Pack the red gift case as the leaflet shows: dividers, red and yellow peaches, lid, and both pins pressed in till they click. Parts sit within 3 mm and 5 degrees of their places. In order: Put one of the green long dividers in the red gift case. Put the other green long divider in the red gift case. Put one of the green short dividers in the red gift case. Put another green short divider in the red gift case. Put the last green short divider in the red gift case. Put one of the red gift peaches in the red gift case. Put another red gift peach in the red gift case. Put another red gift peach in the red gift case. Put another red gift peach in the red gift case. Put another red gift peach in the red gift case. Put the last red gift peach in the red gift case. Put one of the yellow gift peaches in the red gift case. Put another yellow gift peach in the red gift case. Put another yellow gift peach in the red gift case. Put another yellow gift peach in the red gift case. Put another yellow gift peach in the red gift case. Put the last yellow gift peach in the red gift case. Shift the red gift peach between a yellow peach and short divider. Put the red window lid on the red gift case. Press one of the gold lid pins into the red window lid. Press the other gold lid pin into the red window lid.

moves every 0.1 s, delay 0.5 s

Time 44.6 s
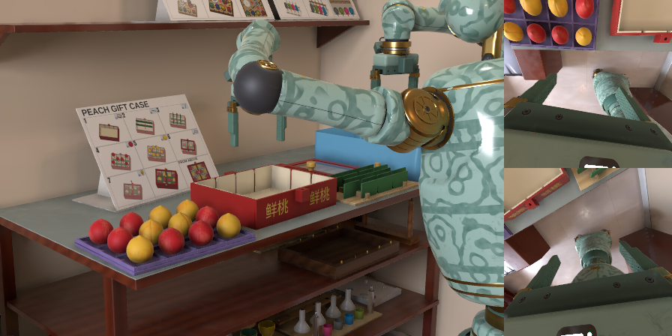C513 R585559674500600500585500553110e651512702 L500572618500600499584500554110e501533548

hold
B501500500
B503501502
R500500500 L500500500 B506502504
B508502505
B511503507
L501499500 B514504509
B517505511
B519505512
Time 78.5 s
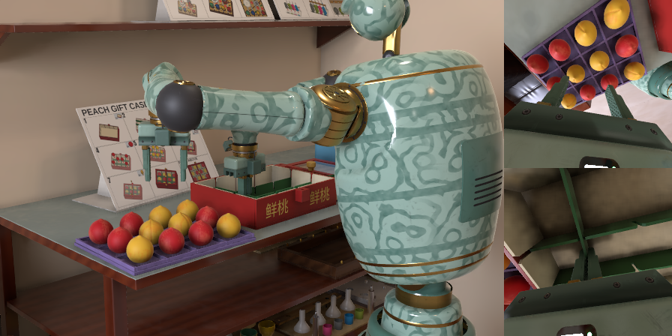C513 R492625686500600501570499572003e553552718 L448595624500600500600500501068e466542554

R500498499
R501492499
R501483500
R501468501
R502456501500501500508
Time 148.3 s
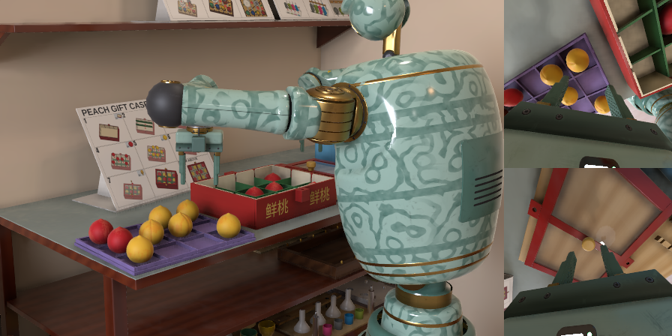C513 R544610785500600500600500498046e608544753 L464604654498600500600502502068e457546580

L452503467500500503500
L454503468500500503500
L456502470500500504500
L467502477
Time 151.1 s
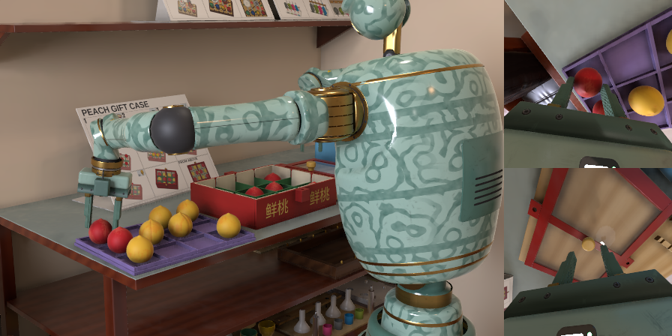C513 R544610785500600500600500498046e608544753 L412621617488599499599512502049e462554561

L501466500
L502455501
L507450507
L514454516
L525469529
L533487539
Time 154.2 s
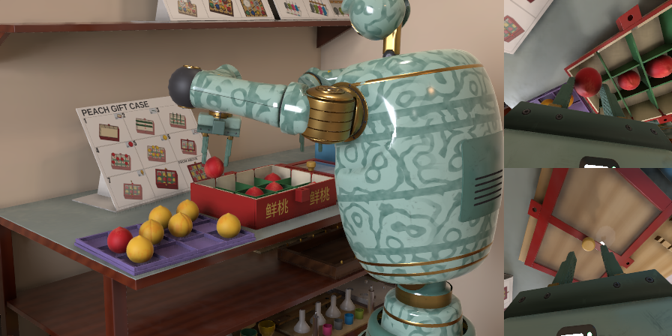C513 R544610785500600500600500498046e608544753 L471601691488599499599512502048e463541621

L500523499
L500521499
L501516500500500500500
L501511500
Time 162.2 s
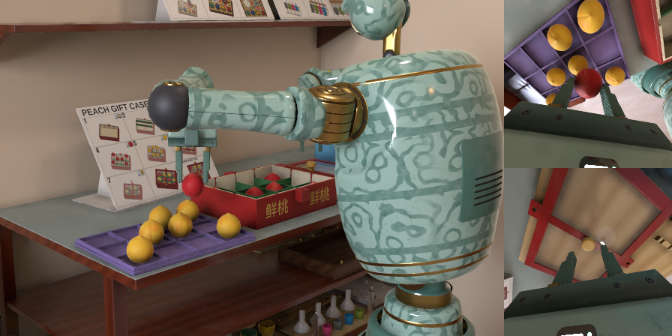C513 R544610785500600500600500498046e608544753 L464599636499599487600502502048e459544571

L535502528
L523501518
L512500509
L505500503
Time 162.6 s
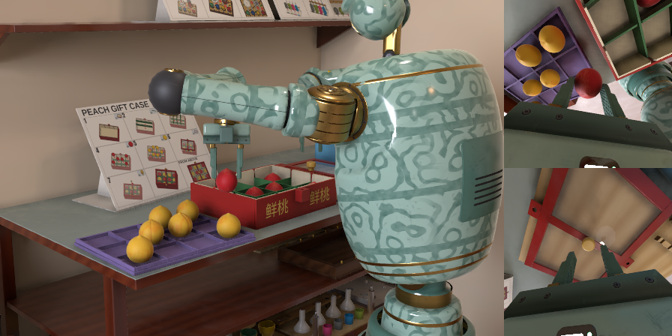C513 R544610785500600500600500498046e608544753 L483600651499599487600501502048e457540592

hold
hold
L500506500
L500513499
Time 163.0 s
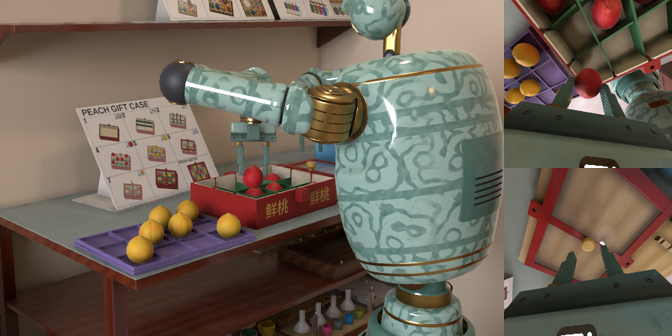C513 R544610785500600500600500498046e608544753 L497601663499599487600501502048e460537610

L501519499
L501521499
L500524499
L500525500501500500500
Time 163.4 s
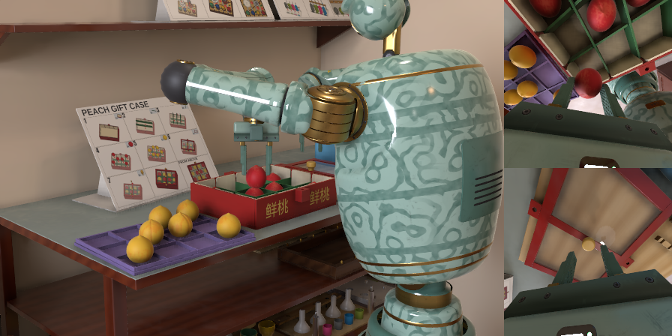C513 R544610785500600500600500498046e608544753 L499601664499599487600501502048e460537611

L500524500
L501521500
L501515499
L500510499
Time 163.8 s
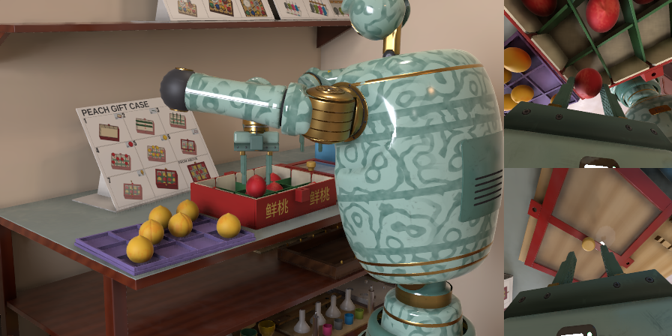C513 R544610785500600500600500498046e608544753 L499607664499599487600501502048e460542612

L500506499
L501504500
hold
L500500500
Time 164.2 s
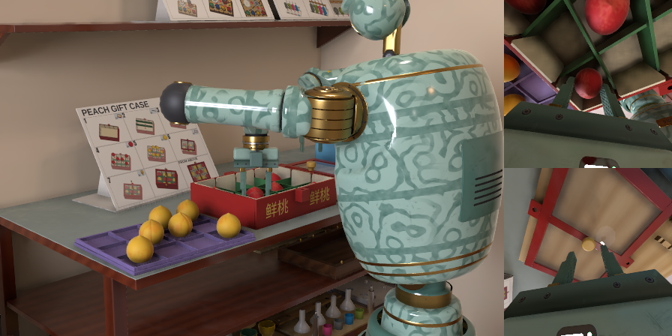C513 R544610785500600500600500498046e608544753 L499618664500599488600501502048e459549612

hold
hold
L500501499500500500510
L500501499500500500506
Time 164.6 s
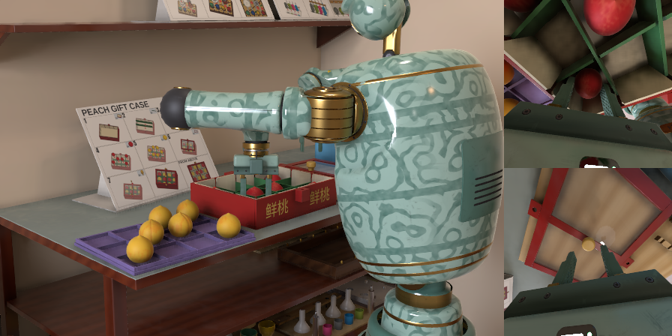C513 R544610785500600500600500498046e608544753 L499622664499599488600501502048e459552613

hold
hold
hold
hold
L500494499
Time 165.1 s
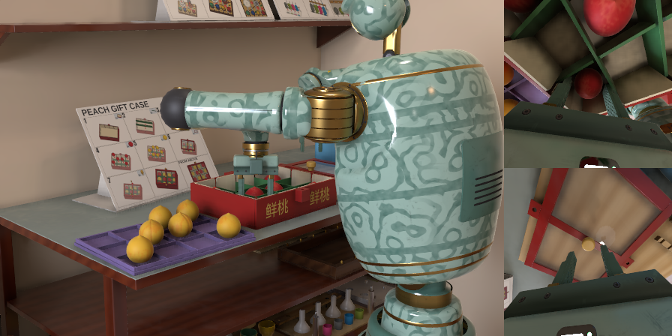C513 R544610785500600500600500498046e608544753 L499622664500599488600500502058e459552612

L500487498e499494497
L500475498e499486496
L500463498e500476496
L494458498501500500513
L482463497503500499500
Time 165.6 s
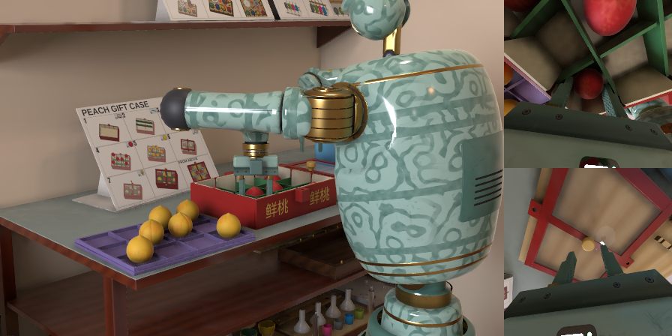C513 R544610785500600500600500498046e608544753 L499622664500599488600500502054e459552612

L468477496505500498500
L456494495505500498500
L450506494505500499500
L448510494506500499500
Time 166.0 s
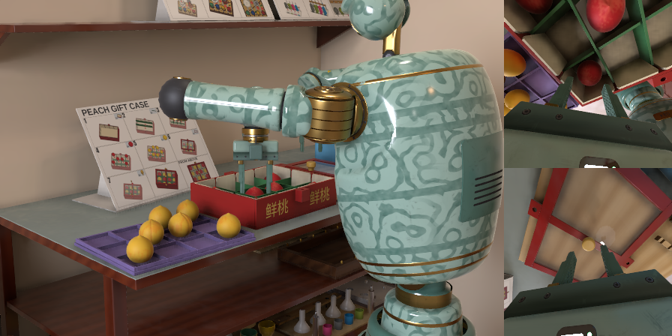C513 R544610785500600500600500498046e608544753 L498610664500599488600501502055e459546611

L449510493506500499500
L450509493506500499500
L457508495505500499500
L470506496504499499500
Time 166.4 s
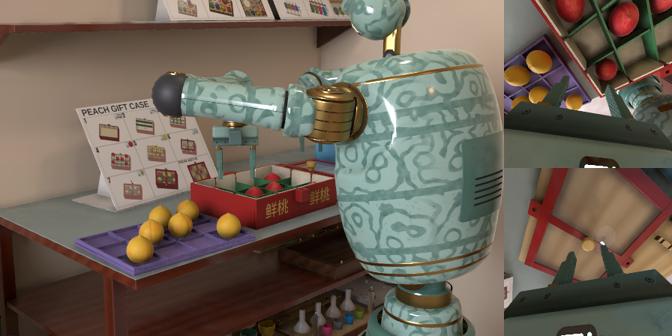C513 R544610785500600500600500498046e608544753 L484603662502600495600498502067e457543599

L484503498
L493501499
hold
hold
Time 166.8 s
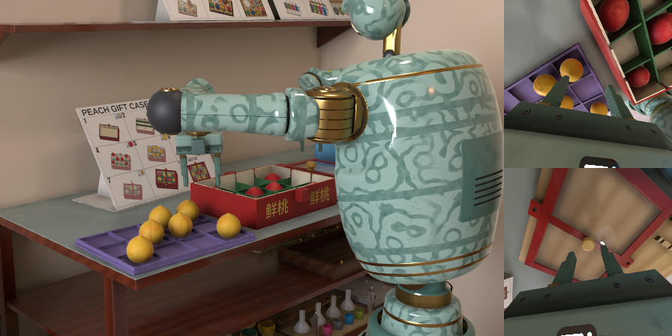C513 R544610785500600500600500498046e608544753 L463607659505600503600495502067e456549586

hold
L500508500
L499518500
L499524500
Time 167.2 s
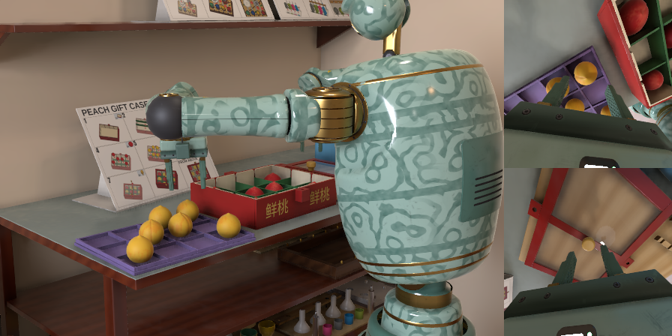C513 R544610785500600500600500498046e608544753 L456609658505600505600494502067e457552583

L500524500
L500520500
L500515499
L500508499
L500503499
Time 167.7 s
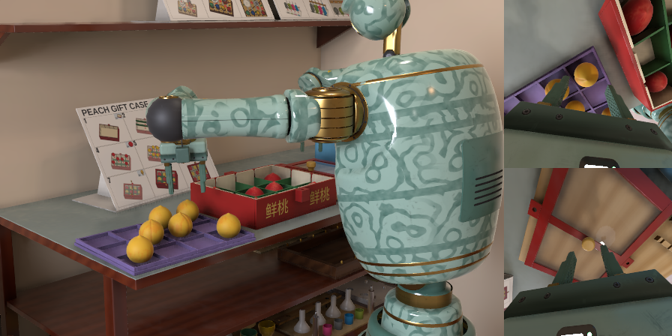C513 R544610785500600500600500498046e608544753 L456612658505600505600495502067e457553583

L500501500
hold
hold
L501499499500500500478
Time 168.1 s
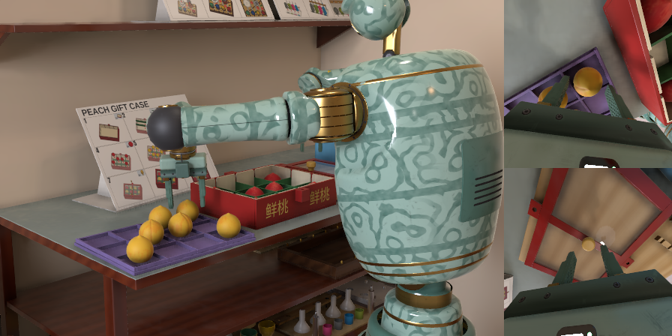C513 R544610785500600500600500498046e608544753 L456621658505600505600495502067e457557584

hold
hold
hold
hold
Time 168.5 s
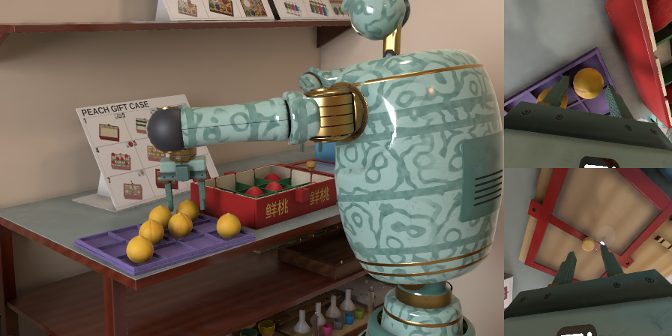C513 R544610785500600500600500498046e608544753 L456622658505600505600495502067e457558584

hold
L500492500
L501482500
L501467500
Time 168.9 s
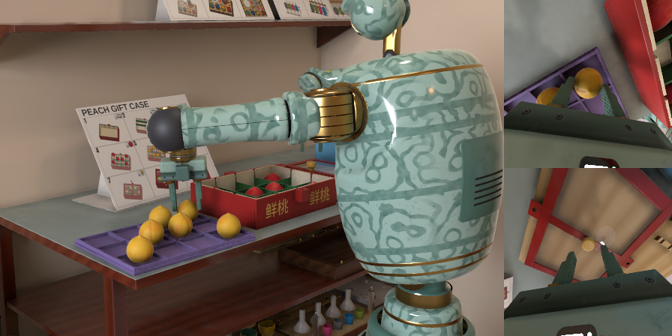C513 R544610785500600500600500498046e608544753 L456622658505600505600495502049e457558583

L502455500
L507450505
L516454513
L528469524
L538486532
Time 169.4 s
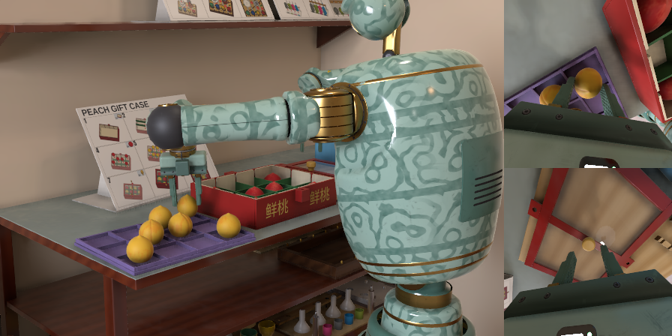C513 R544610785500600500600500498046e608544753 L456618658505600505600495502048e457557583

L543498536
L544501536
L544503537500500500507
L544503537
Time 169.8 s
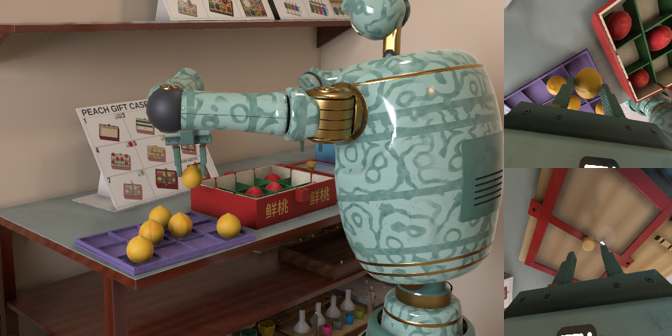C513 R544610785500600500600500498046e608544753 L460599662505600506600495502048e456548585

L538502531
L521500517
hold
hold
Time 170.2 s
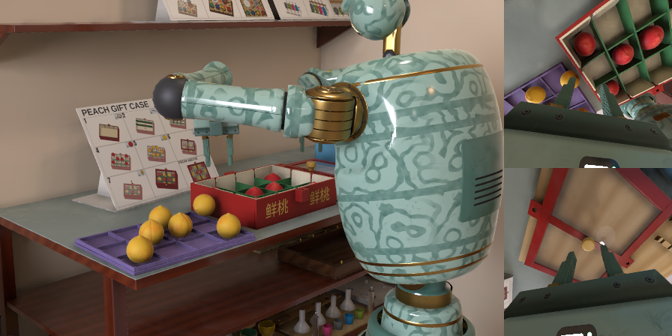C513 R544610785500600500600500498046e608544753 L477598677505600505600495502045e457544602

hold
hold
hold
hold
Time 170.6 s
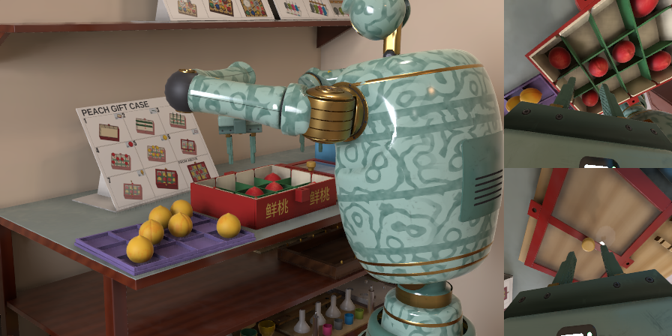C513 R544610785500600500600500498046e608544753 L489599687504600505600495502046e461543617

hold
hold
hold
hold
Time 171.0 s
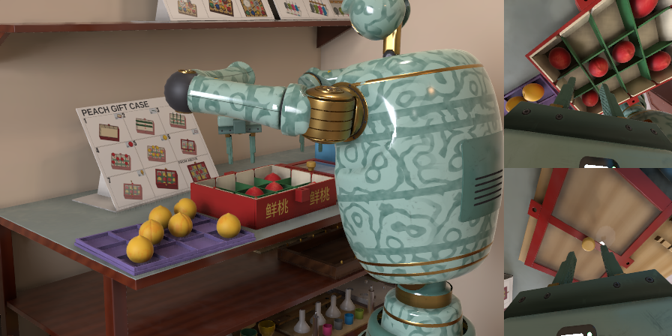C513 R544610785500600500600500498046e608544753 L489599687505600505600495502046e461543617

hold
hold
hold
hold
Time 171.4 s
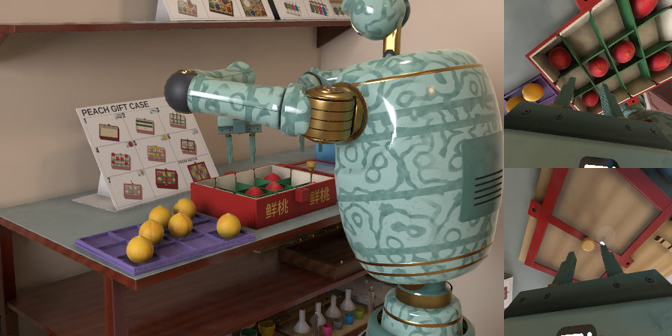C513 R544610785500600500600500498046e608544753 L489599687505600505600495502046e461543617

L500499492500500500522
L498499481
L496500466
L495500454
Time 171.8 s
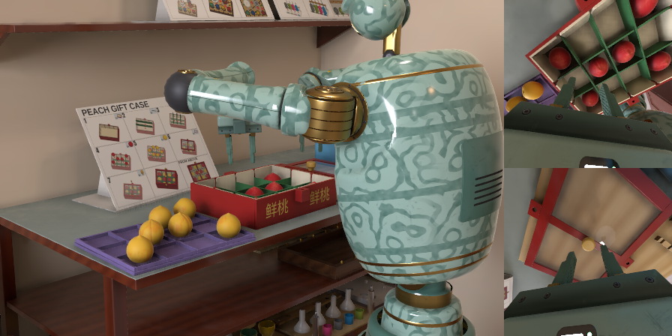C513 R544610785500600500600500498046e608544753 L489599687505600505600495502046e461543617

L494499446
L494499445
L494500444
L494500444
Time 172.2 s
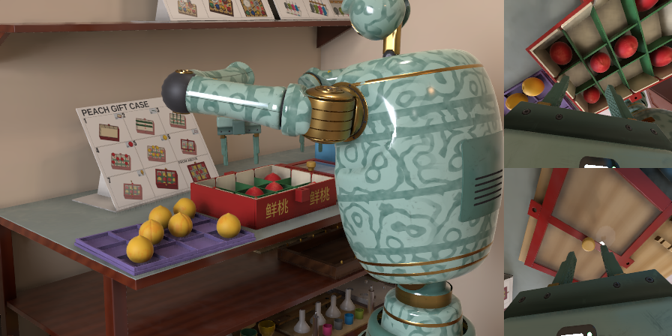C513 R544610785500600500600500498046e608544753 L489599682505600505600495502068e460543614

L493500444
L494502444
L495511449
L495521458
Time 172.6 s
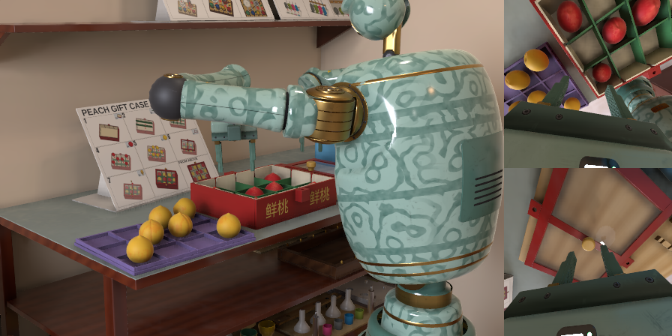C513 R544610785500600500600500498046e608544753 L486598661505600506600495502068e457543593

L497524475
L499520489
L500512497
L500504499500500500500
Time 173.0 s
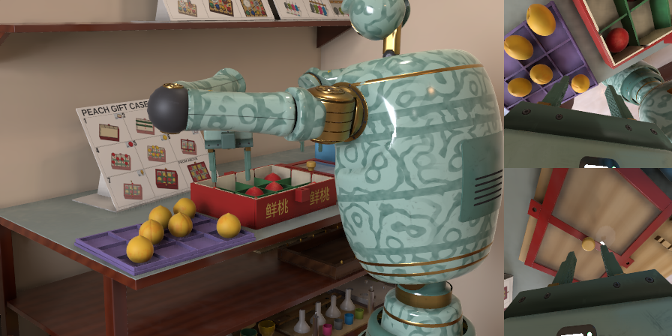C513 R544610785500600500600500498046e608544753 L484599638505600506600495502068e460546569

hold
hold
L500508500
L500518500
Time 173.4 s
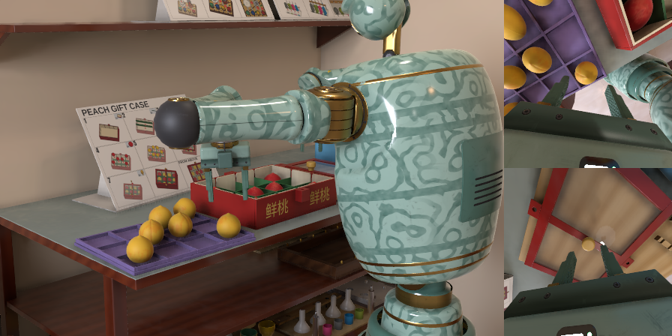C513 R544610785500600500600500498046e608544753 L483608629505600505600495502068e464550556

L500524500
L500524500
L500520500
L501515500
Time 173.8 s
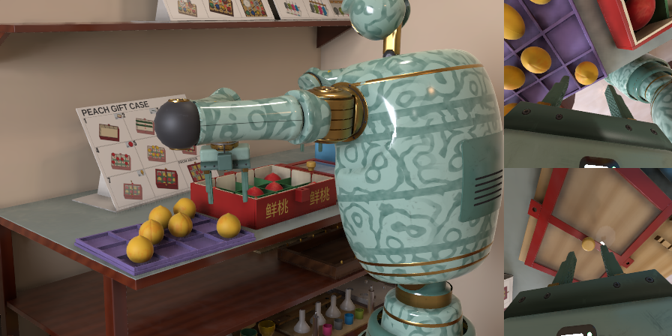C513 R544610785500600500600500498046e608544753 L483609629505600505600495502068e465551555

L501508500
L500503500
hold
hold
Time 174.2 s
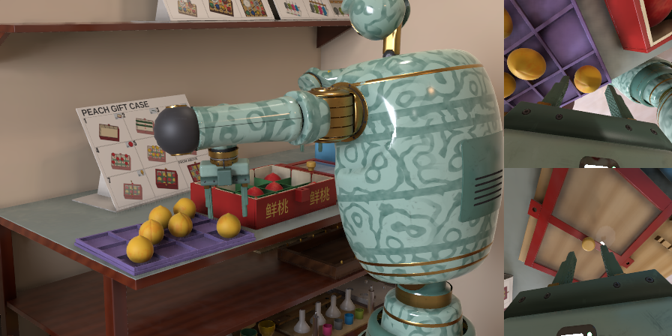C513 R544610785500600500600500498046e608544753 L483617629505600505600495502068e464554556

L501500500500501500478
hold
hold
L500499499
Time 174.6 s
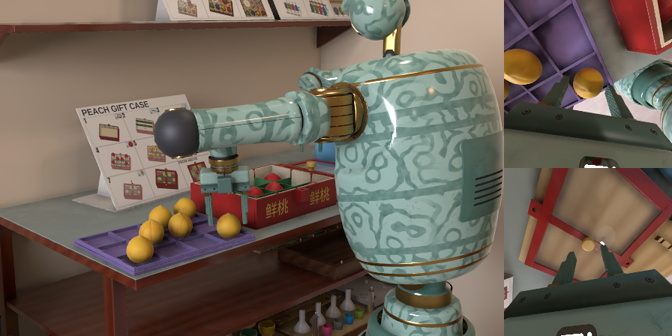C513 R544610785500600500600500498046e608544753 L483622629505600505600495502068e464555557

hold
hold
hold
L500492500
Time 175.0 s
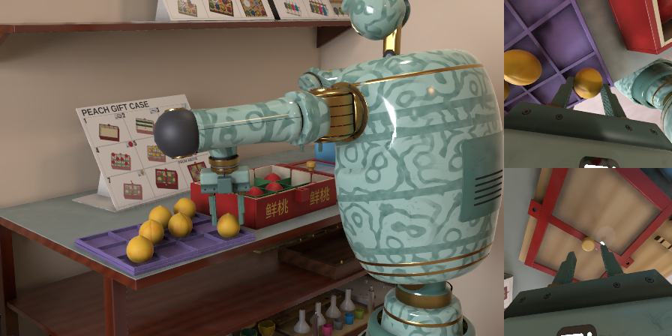C513 R544610785500600500600500498046e608544753 L483622629505600505600495501049e464555557

L500482499
L501467499
L502456500
L504452507
L508455517
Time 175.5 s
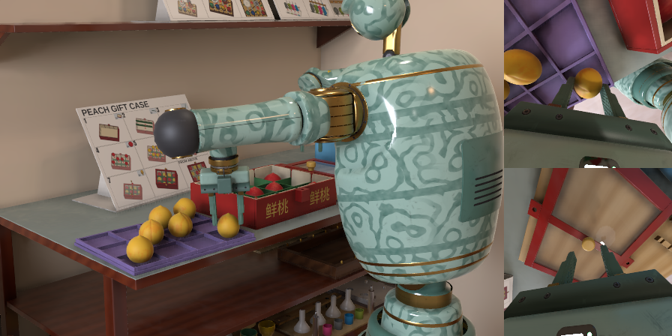C513 R544610785500600500600500498046e608544753 L483622629505600505600495501049e464555557

L515469531e485481542
L521486542e483484555
L524497548e486488563
L524501549
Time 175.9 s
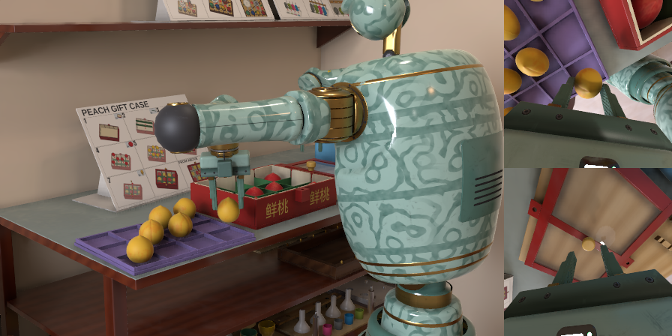C513 R544610785500600500600500498046e608544753 L483610629505600506600495501049e465552555

L525502550
L525502550
L525502550
L524502549
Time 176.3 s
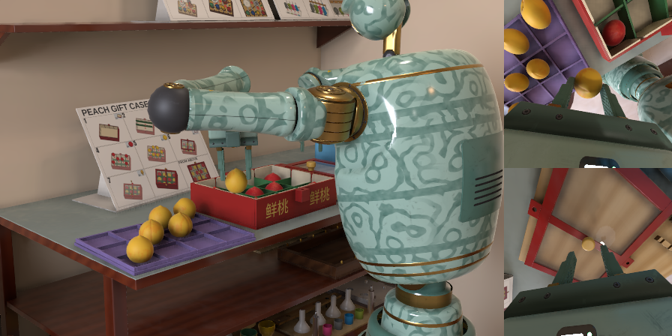C513 R544610785500600500600500498046e608544753 L488597641505600505600495501049e459544571

L524502549
L524502549
L524502550
L525502550
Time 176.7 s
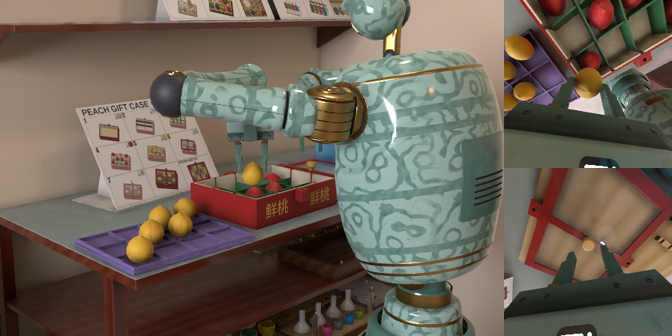C513 R544610785500600500600500498046e608544753 L498598661505600505600495501049e457541597

L525503550
L524503549
L524502549
L522501546
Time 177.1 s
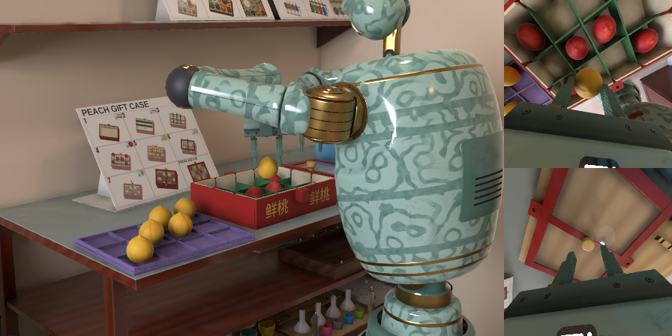C513 R544610785500600500600500498046e608544753 L507599682505600505600495501049e463540620

L517501535
L511501522
L505500511
hold
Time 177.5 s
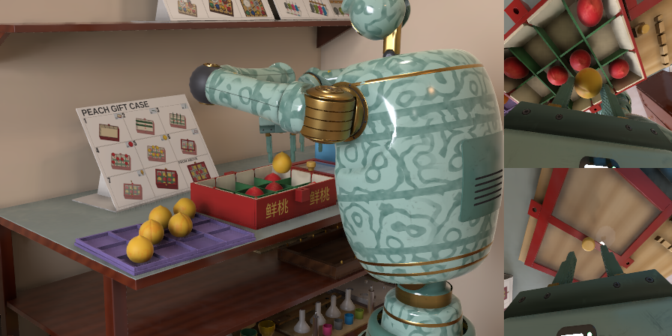C513 R544610785500600500600500498046e608544753 L517600702505600504600495501049e474541640

hold
hold
L500507499
L499514499500499500500
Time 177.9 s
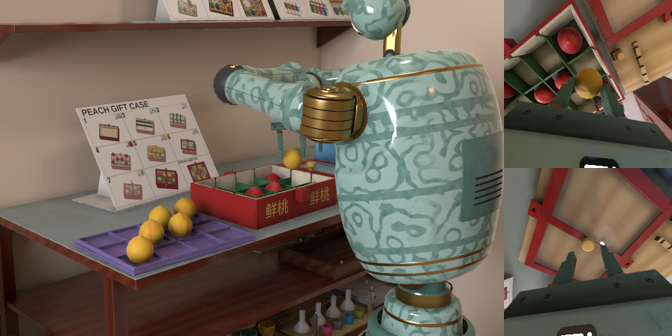C513 R544610785500600500600500498046e608544753 L524601717505600505600495501049e486543652

L499520499
L500522499
L500524499
L501525499
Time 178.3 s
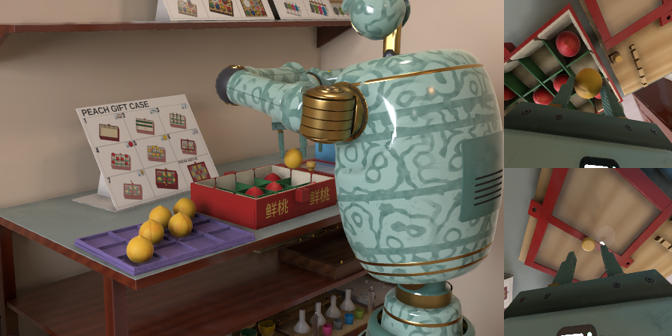C513 R544610785500600500600500498046e608544753 L524601718505600506600495501049e487543652

L500523500
L500521500
L500516500
L500511499
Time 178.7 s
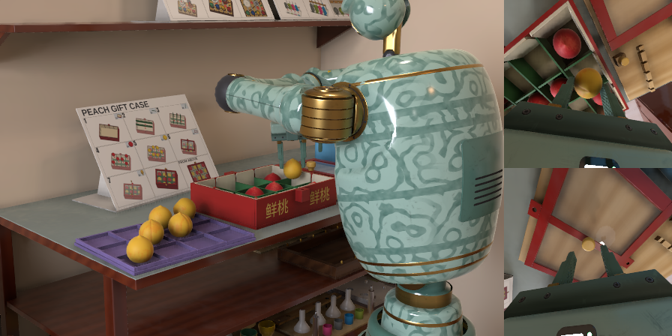C513 R544610785500600500600500498046e608544753 L524610718505600505600495502049e486548652

L500506499
L500503499
hold
hold
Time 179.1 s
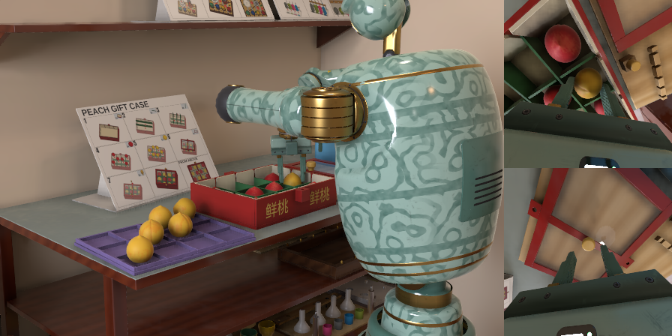C513 R544610785500600500600500498046e608544753 L524620718505600505600495502049e487554653

L501500500500500500510
L501500500500500500506
hold
L500500499
L500496500
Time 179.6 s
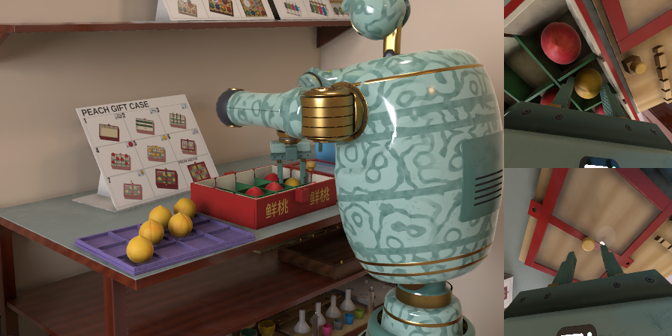C513 R544610785500600500600500498046e608544753 L524622718505600505600495502049e487557652

L501488501
L502475502
L502462500
L496457495500500500513
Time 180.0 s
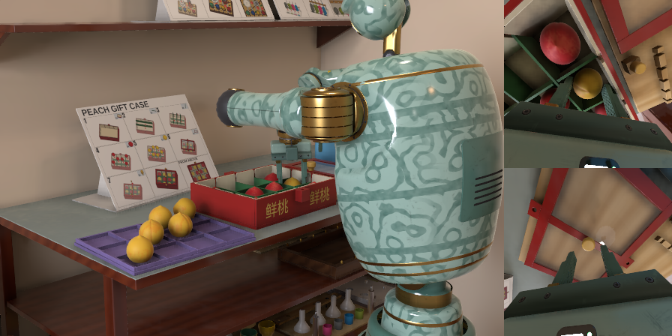C513 R544610785500600500600500498046e608544753 L524622718505600505600495502055e487557653

L486461487500500501500
L475473478499500502500
L465488470
L460500464499500501500e465502463
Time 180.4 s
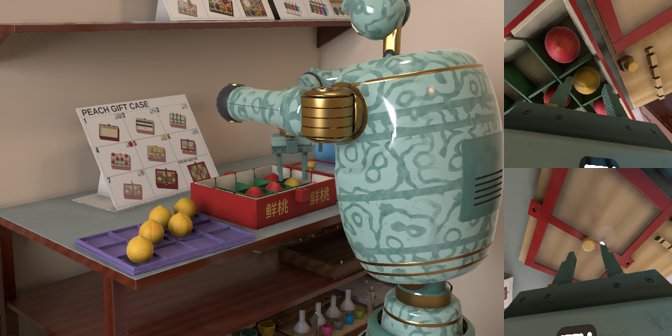C513 R544610785500600500600500498046e608544753 L524616719505600505600495502055e487554653

L459504463500500501500
L459504463499500502500
L459504463499500502500
L458504463499500502500
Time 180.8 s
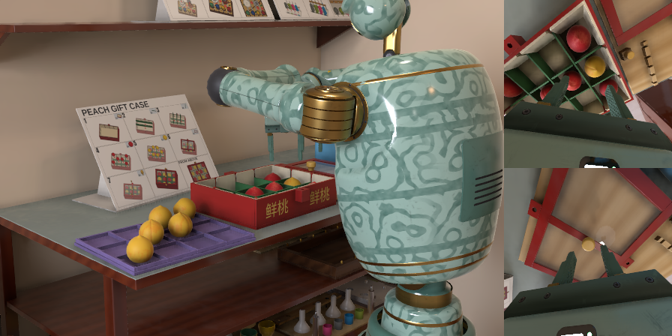C513 R544610785500600500600500498046e608544753 L517602712503600505600497502068e482544648

L459504464499500502500
L459504464
L459504463499500502500
L458504463
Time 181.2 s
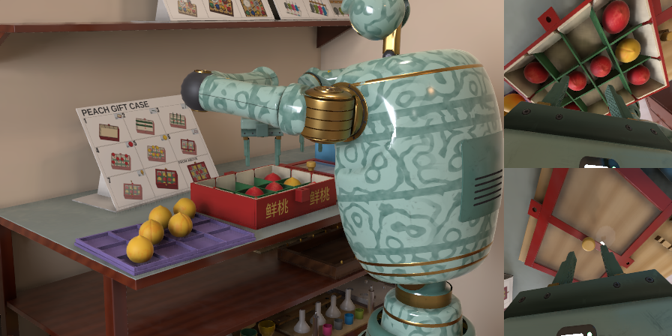C513 R544610785500600500600500498046e608544753 L503603699502600506600498502068e468544632

L459504463500500502500
L459504464
L460504464500499502500
L459504464499499502500
